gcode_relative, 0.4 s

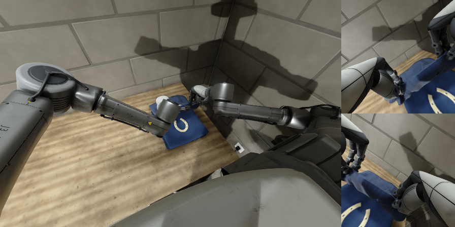R 544 -358 188, 19 10 -98, 98 6 20, 1, tips 16 36 134, 26 53 135, 7 54 137, -11 52 131. L 545 -195 188, 19 -10 -98, -98 8 -20, 1, tips 16 -36 135, 25 -52 135, 7 -55 137, -11 -52 131. Base. Head -24 52. Camera 124 -35 728, 57 -25 -79, -41 -91 0

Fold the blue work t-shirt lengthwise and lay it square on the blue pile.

T1 G91 G1 X-16.0 Y0.3 Z-15.3 A0.0 B0.0 C0.0 S0.5
T2 G91 G1 X-16.7 Y0.3 Z-15.9 A0.0 B0.0 C0.0 S0.0
